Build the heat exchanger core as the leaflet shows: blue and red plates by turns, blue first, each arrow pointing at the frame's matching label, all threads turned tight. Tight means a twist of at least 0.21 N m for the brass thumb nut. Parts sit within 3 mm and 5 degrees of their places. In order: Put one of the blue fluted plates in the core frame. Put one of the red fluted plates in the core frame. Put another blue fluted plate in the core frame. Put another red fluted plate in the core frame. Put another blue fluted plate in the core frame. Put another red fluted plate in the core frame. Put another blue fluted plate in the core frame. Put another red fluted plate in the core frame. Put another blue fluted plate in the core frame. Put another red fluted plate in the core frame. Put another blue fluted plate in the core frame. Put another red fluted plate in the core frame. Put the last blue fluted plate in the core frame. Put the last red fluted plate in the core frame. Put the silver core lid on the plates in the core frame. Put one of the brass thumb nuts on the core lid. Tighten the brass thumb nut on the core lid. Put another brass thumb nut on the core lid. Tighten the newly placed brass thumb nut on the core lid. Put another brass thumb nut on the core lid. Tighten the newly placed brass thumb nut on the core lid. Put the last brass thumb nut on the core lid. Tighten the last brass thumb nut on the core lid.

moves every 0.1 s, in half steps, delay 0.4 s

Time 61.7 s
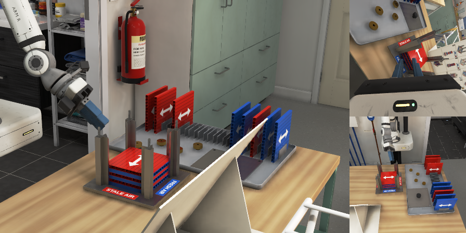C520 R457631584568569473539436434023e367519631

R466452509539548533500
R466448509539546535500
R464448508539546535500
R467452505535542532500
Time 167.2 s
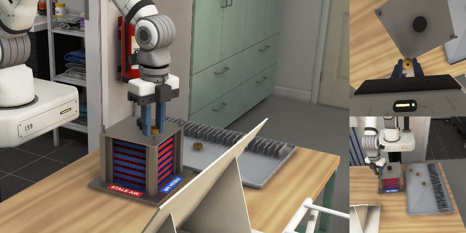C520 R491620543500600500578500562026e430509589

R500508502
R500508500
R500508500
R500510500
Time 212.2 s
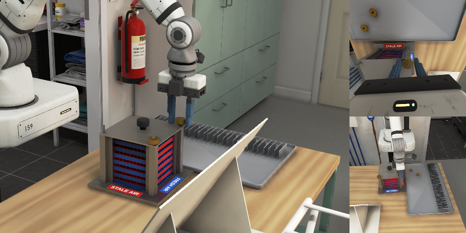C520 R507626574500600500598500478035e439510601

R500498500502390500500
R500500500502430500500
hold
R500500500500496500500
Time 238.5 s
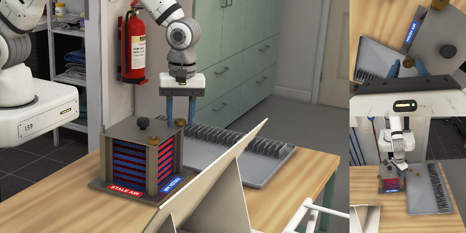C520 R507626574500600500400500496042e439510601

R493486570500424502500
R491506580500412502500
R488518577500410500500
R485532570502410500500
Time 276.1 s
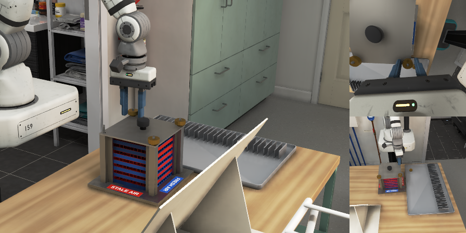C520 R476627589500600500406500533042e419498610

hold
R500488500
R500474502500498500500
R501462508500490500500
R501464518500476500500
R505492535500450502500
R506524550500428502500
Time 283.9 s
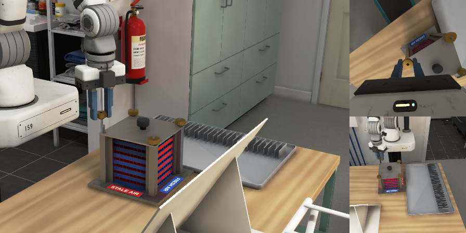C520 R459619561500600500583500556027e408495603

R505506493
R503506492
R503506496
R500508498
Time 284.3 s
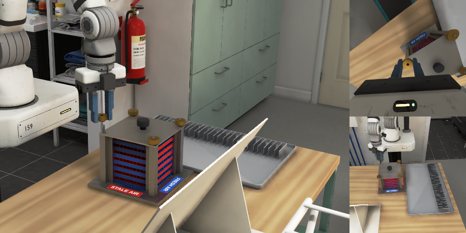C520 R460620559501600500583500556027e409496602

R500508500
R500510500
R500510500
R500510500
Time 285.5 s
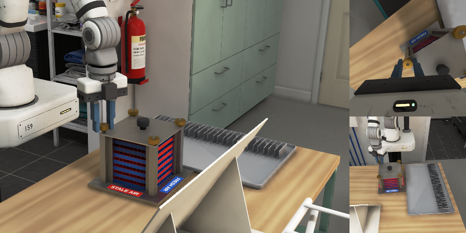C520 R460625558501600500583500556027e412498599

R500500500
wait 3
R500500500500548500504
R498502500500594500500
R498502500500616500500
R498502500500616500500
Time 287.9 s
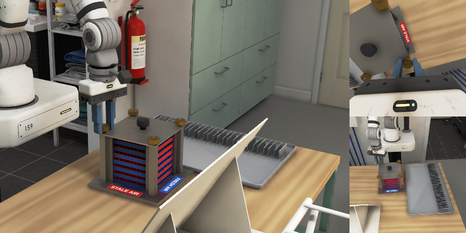C520 R461625558501600499417500444027e413498599

R497500504500618500500
R497500504500618500500
R498500502500616500500
R498500502502616500500
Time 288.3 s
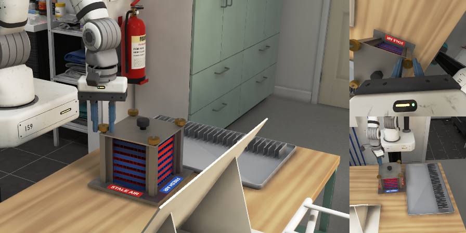C520 R461626558501600499403501524027e413498599

R498500502502616500500
R500500502500610500510
R500500502500568500508
R500500502500514500500
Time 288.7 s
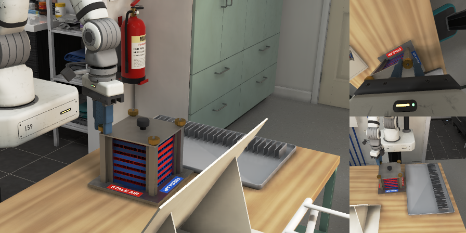C520 R460626558501600499452501588027e413498599

R500500500500456500500
R500500500500416500500
R500500498500392500500
R500500498500386500500
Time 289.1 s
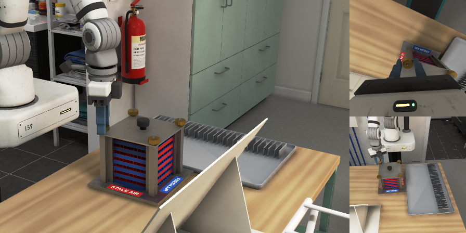C520 R460626558501600500510500600035e413498599

R500500500500384500500
R500498500500382500500
R500498500500382500500
R500500500500382500500
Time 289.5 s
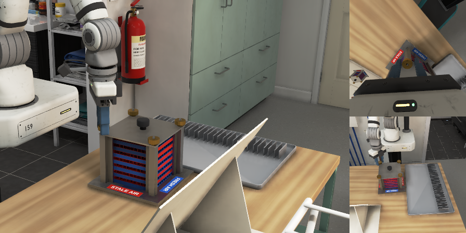C520 R460626558501600499453501588035e413498599

R500500500500384500500
R500500500500384500500
R500498500500382500500
R500500500500382500500
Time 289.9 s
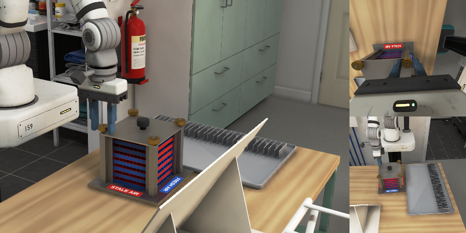C520 R460626558501600499401501514035e413498599

R500500500500384500500
R500500500500384500500
R500500502500382500500
R500500502500382500500
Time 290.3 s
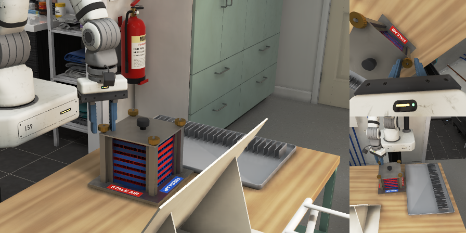C520 R460626558501600500424501435035e413498599

R500500500498382500500
R500498500498384500500
R500498500500384500500
R500500500500384500500
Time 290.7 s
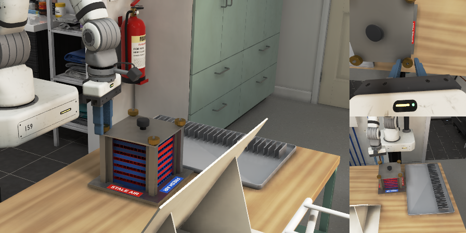C520 R460626558501600500486500401035e413498599

R500500500500382500500
R500500500500382500500
R500498500500382500500
R498500500500384500500
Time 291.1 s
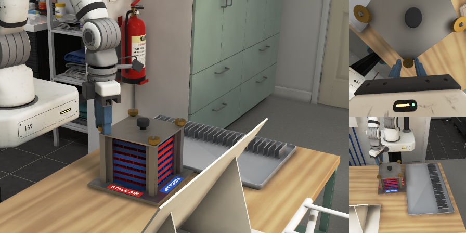C520 R461626558501600500572499430035e413498599

R500500500498384500500
R500500500500390500500
R500498500500428500500
hold
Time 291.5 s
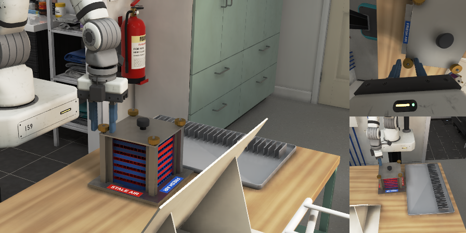C520 R460625558500600500600500497035e413498599

hold
hold
R500500500500504500487
R500500500500514500500
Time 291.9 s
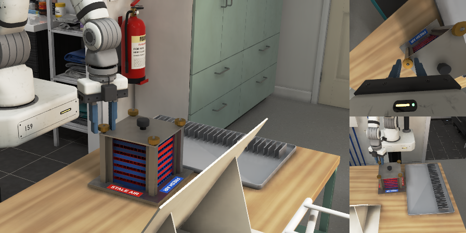C520 R460625558500600500583500556035e413498599

R500500500500552500500
R498500500500592500500
R498500500500614500500
R498500500500618500494
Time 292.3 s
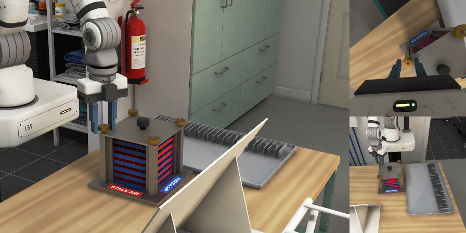C520 R461625558501600500585500553027e413498599

R498500500500618500500
R498500500500618500500
R498500500500618500500
R496500499500618500500
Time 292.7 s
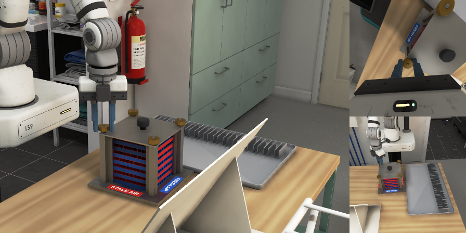C520 R461625558501600500600499493026e413498599

R496500499500618500500
R498500502502618500500
R498500502502616500500
R498500502502616500500
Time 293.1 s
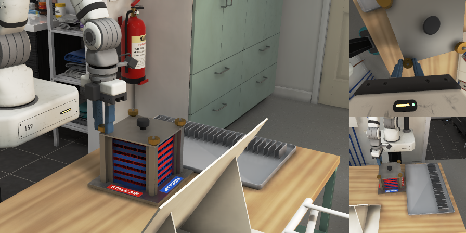C520 R461625558501600499562499421026e413498599

R498500502502618500500
R498500502502618500500
R498500502502618500500
R498500502500616500500
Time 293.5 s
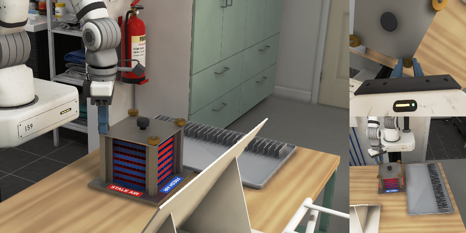C520 R461625558501600499483499401025e412498599

R498500502500616500500
R498500502502618500500
R498500502502618500500
R498500502500618500500
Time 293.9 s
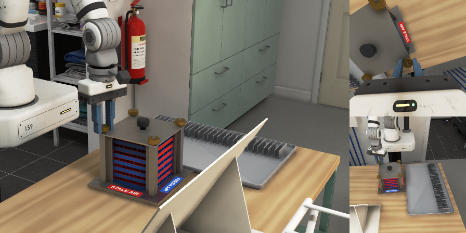C520 R461626558501600499410500456025e413498599

R498500502500618500500
R498500502500618500500
R498500502500616500500
R498500502500616500500
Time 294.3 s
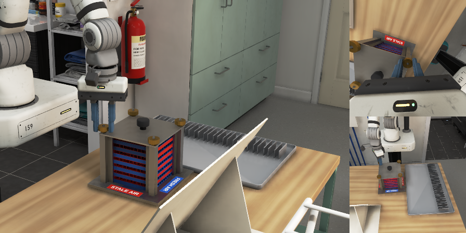C520 R461626558501600499407501537025e413498599

R498500502500618500500
R498500502500610500510
R498500502500566500500
R498500502500514500500
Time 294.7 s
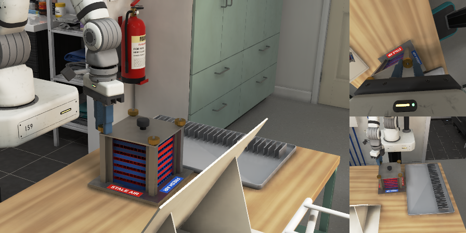C520 R461626558500600499455501589025e413498599

R500500500500454498500
R500500500500408500500
R500500500500386500500
R500500500500382500500
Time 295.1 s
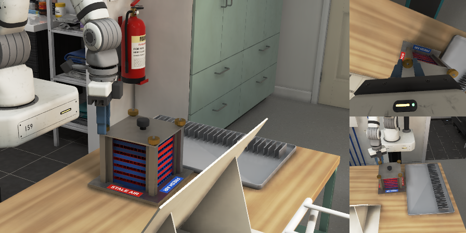C520 R460626558500600500514500599035e413498599

R500500500500384500500
R500500500500384500500
R500498500500382500500
R500498500500382500500
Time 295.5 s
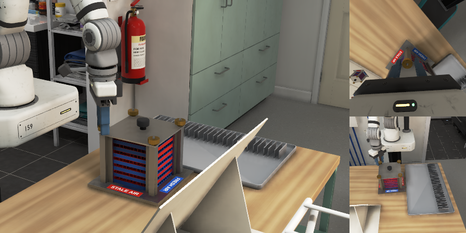C520 R460626558501600500444501583035e413498599

R500500500500384500500
R500500500500384500500
R500500500500382500500
R498500500500382500500
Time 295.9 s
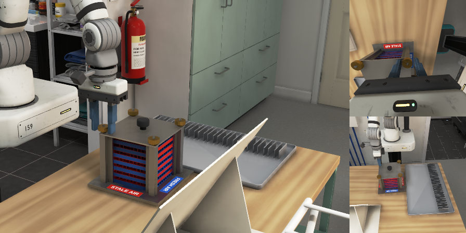C520 R461626558501600500403501524035e413498599

R498500500500384500500
R500500500500384500500
R500500500500382500500
R500500500500382500500
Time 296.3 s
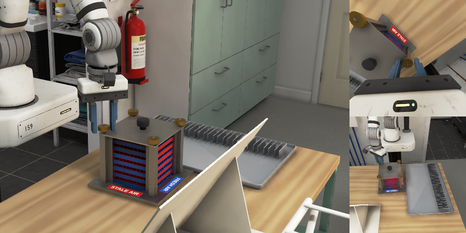C520 R461626558501600500417501444035e413498599

R500500500498382500500
R500498500498384500500
R500498500500384500500
R500500500500384500500
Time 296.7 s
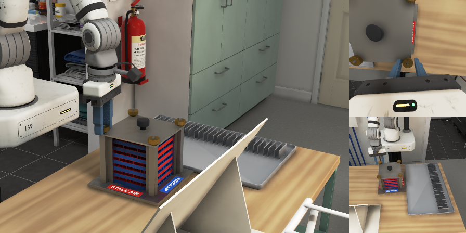C520 R460626558501600500486500401035e413498599

R500500500500382500500
R500500500500382500500
R500500500500382500500
R500500500500384500500
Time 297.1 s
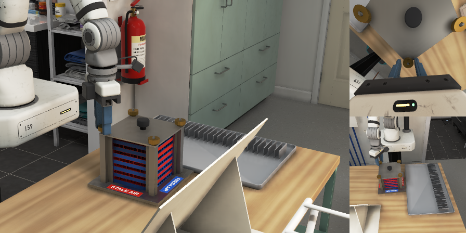C520 R460626558501600500564499423035e413498599

R500500500500384500500
R500500500500390500500
R500500500500428500500
hold
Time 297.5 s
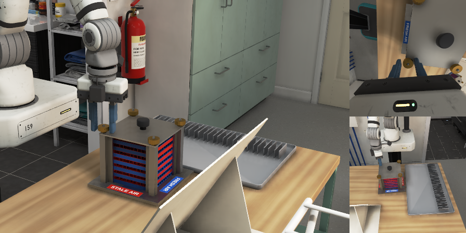C520 R460626558500600500600500507035e413498599

hold
hold
R500498500500504498487
R500498500500514498500
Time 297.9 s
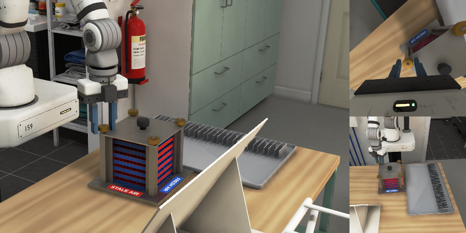C520 R461626558500600500583500556035e413498598

R498500500500552500500
R498500500500592502500
R498500500500612502500
R498500500500616500500
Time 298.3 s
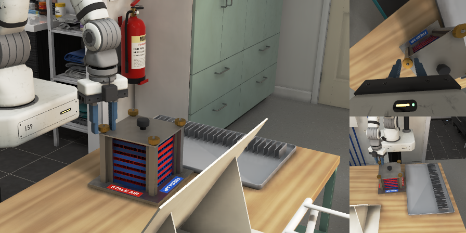C520 R461626558501600500585499553034e413498599

R498500500500618500494
R498500500500618500500
R498500500500618500500
R498500500500618500500
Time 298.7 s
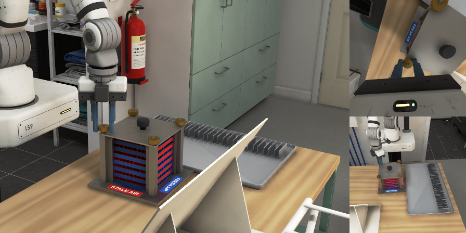C520 R461626558501600500599499483027e413498599

R496500499500618500500
R496500501502616500500
R496500501502616500500
R496500501502618500500
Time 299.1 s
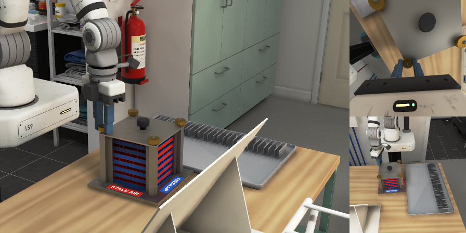C520 R461626558501600499544499410027e413498599

R496502501502618502500
R498502502502616502500
R498502502502616500500
R498500502500618500500
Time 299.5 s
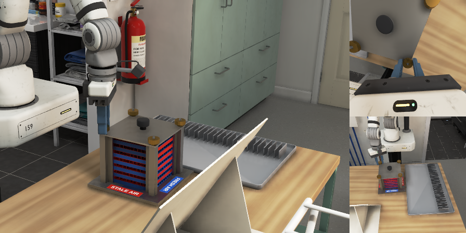C520 R461626558501600499473500404027e413498599

R498500502500618500500
R498500502500618500500
R498500502502616500500
R498502502502616500500
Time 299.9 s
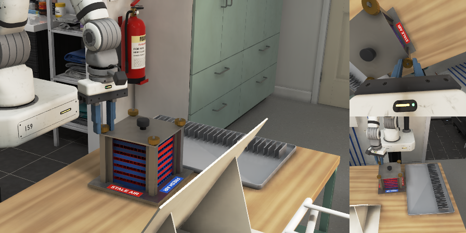C520 R461626558501600499406501465026e413498599

R498500502500618500500
R498500502500618500500
R498500502500618500500
R498500502500618500500
